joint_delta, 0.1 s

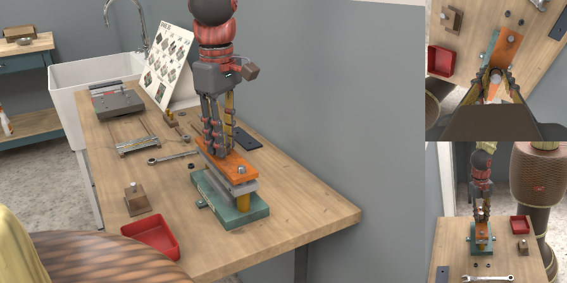R joints 26 28 34 84 1 33 -65, 563 -254 141, 1 1 -100, 63 -78 0, 30. Torso joints 395. Camera -87 -155 483, 88 -11 -46, -16 -98 -8

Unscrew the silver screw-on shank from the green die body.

R498498501501494499207470
